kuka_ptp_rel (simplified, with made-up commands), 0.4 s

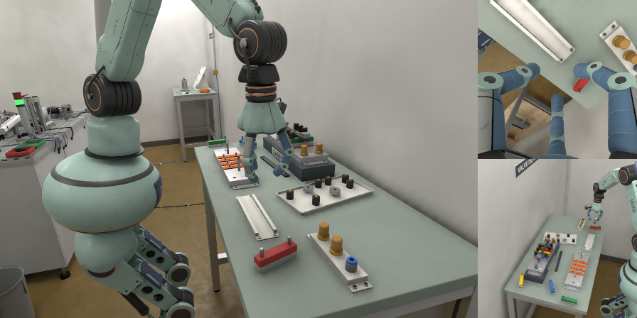R joints 50 22 104 10 50 21, 299 -359 155, 0 2 -100, 21 -98 -2, 48, tips 0 -33 146, 27 16 146, -27 16 146. Torso joints 267. Base. Camera 125 -886 390, 22 91 -35, 97 -25 -4

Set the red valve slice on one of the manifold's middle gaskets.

PTP_REL {A1 5.46, A2 13.90, A3 -12.86, A4 0.40, A5 -0.59, A6 -7.80}
GRIP(50.0)
